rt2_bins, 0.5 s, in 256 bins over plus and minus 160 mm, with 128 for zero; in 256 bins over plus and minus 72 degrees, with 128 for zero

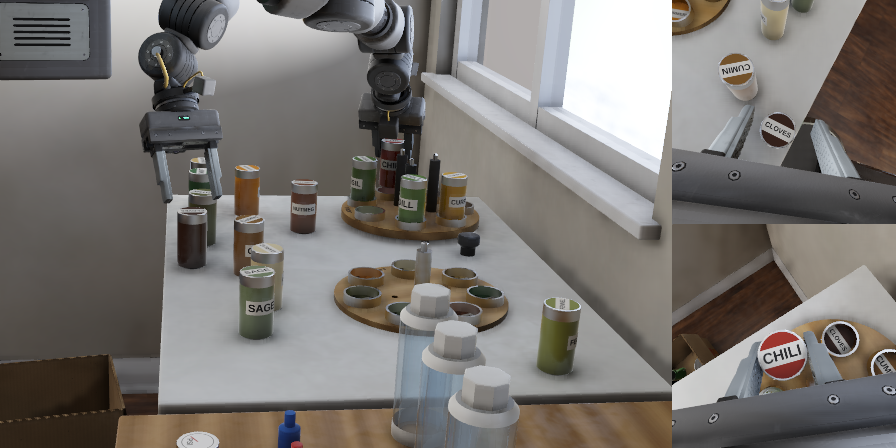R 679 104 105, 30 48 -82, 84 -54 0, 43. L 252 -129 114, 5 -56 -83, -100 -10 1, 64. Camera -64 -1497 514, 35 89 -30, 93 -36 5

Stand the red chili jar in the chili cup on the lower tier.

0 127 128 117 128 128 128 174 130 127 97 128 128 128 107
